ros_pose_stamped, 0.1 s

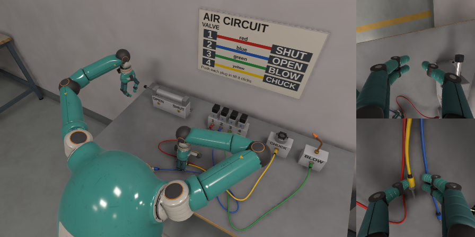R 339 -103 21, 2 3 -100, -98 -17 -2, 26, tips 0 -22 145, 12 21 146, -12 20 146. L 540 360 143, 1 0 -100, 97 -23 0, 25, tips 0 21 146, 12 -20 147, -12 -20 147. Base. Camera -202 -439 1015, 58 38 -72, 52 -86 -4
right_pose: {position: {x: 0.3389, y: -0.1028, z: 0.0208}, orientation: {x: -0.766, y: 0.643, z: 0.004, w: 0.018}}
right_gripper: {position: 0.0256}
right_thumb: {thumb_x: 0.0000, thumb_y: -0.0223, thumb_z: 0.1450}
right_index: {index_x: 0.0115, index_y: 0.0205, index_z: 0.1464}
right_middle: {middle_x: -0.0115, middle_y: 0.0201, middle_z: 0.1464}
left_pose: {position: {x: 0.5404, y: 0.3600, z: 0.1435}, orientation: {x: 0.783, y: 0.622, z: 0.003, w: 0.001}}
left_gripper: {position: 0.0247}
left_thumb: {thumb_x: 0.0000, thumb_y: 0.0214, thumb_z: 0.1457}
left_index: {index_x: 0.0115, index_y: -0.0204, index_z: 0.1468}
left_middle: {middle_x: -0.0115, middle_y: -0.0204, middle_z: 0.1468}
base: {forward: 0.0000, left: 0.0000, turn_left: 0.000}

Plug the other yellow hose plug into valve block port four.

right_pose: {position: {x: 0.3373, y: -0.1040, z: 0.0154}, orientation: {x: -0.766, y: 0.642, z: 0.023, w: -0.004}}
right_gripper: {position: 0.0253}
right_thumb: {thumb_x: 0.0000, thumb_y: -0.0216, thumb_z: 0.1454}
right_index: {index_x: 0.0115, index_y: 0.0206, index_z: 0.1464}
right_middle: {middle_x: -0.0115, middle_y: 0.0205, middle_z: 0.1464}
left_pose: {position: {x: 0.5404, y: 0.3598, z: 0.1434}, orientation: {x: 0.784, y: 0.621, z: 0.004, w: 0.000}}
left_gripper: {position: 0.0249}
left_thumb: {thumb_x: 0.0000, thumb_y: 0.0219, thumb_z: 0.1459}
left_index: {index_x: 0.0115, index_y: -0.0201, index_z: 0.1470}
left_middle: {middle_x: -0.0115, middle_y: -0.0201, middle_z: 0.1470}
